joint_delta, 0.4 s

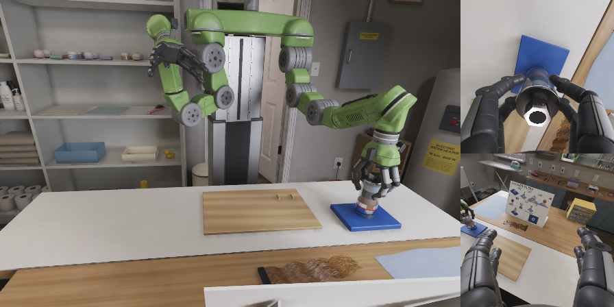R joints 67 -22 82 110 132 -150 132, 378 -345 411, 89 11 -45, 19 -97 15, 126, tips 18 -74 147, 18 74 147, -18 74 147, -18 -74 147. L joints -3 33 34 47 62 -150 -111, 635 169 101, 0 0 -100, 100 8 0, 38, tips 20 26 146, 18 -28 146, -18 -27 146, -18 29 147. Torso joints 714. Base. Camera 1125 -434 468, -88 29 -38, 30 95 3

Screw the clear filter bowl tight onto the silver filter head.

R500500500500500500500500t500500500i500500500m500500500r500500500 L500503500497500500501506t500504500i500496500m500496500r500504500 B500500500
